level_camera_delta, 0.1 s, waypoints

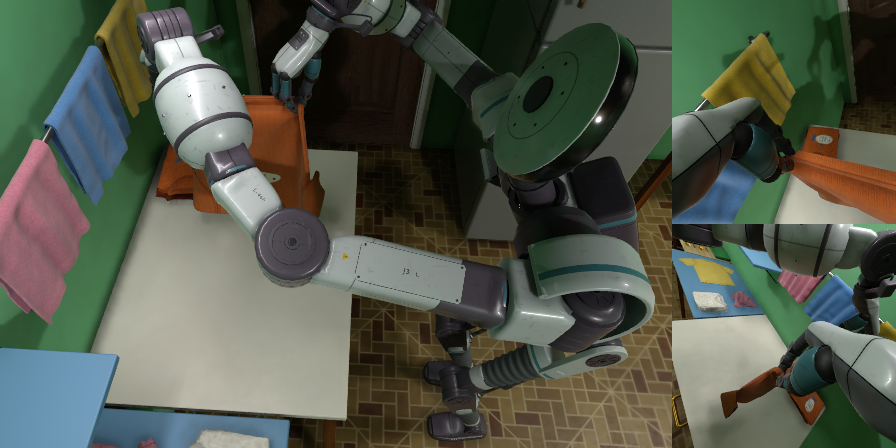R -72 735 871, 0 100 0, -85 -1 -53, 0, tips 22 54 153, 30 74 154, 5 66 155. L -350 737 885, 1 100 0, 66 0 -75, 0, tips 23 -41 153, 33 -58 154, 6 -55 151. Base. Camera 1963, 1 81 59, 100 -1 0

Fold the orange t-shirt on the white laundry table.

R501491502500500500500t503524489i499485494m501490496 L499490501501500500500t502474490i496515493m500503499 B500500500
